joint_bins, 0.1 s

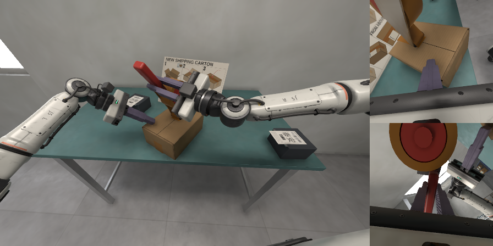R joints 103 49 -109 125 -23 -34 82, 547 -9 1123, 72 69 5, -54 60 -59, 22. L joints 67 25 -51 67 -80 78 -74, 584 31 942, 2 -76 -65, -96 17 -23, 0. Torso joints 307. Base. Camera 151 -19 1285, 74 -17 -65, -22 -97 0

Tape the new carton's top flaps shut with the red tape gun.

129 119 125 133 130 115 117 0 128 128 128 128 128 128 128 0 128 128 128 128
